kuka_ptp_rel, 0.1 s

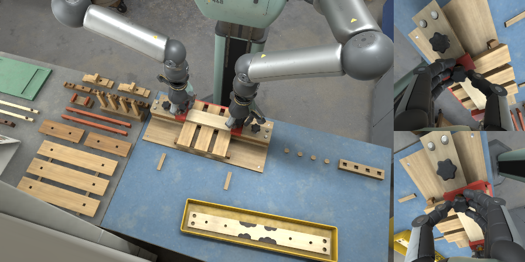R joints 99 29 -115 129 -69 -6 22, 371 -121 102, -1 0 -100, -96 28 1, 29, tips 0 -22 144, 23 16 145, 0 24 147, -23 18 145. L joints 107 20 -124 128 -58 -4 -23, 372 96 101, 1 0 -100, 82 -57 0, 28, tips 0 23 145, 23 -16 145, 0 -23 147, -23 -18 145. Torso joints 838. Base. Camera 898 126 1064, -42 -15 -90, -29 96 -3

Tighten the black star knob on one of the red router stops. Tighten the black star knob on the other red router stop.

R: PTP_REL {A1 -0.52, A2 0.53, A3 0.85, A4 0.44, A5 -0.58, A6 -0.49, A7 12.36}
R: GRIP(14.1)
L: PTP_REL {A1 1.27, A2 -0.76, A3 -1.29, A4 0.19, A5 1.39, A6 0.52, A7 -11.86}
L: GRIP(13.7)
SET_torso({t1 -0.8})
